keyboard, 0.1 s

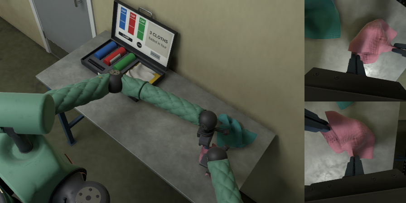R 317 1245 566, 10 97 20, 88 0 -47, 3. L 313 1246 689, 17 98 -7, -42 0 -91, 2. Base. Camera 1317, 3 79 61, 100 -3 0

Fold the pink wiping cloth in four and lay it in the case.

R> d2 r12 w1 q3 z2 L> a2 r17 w2 e2
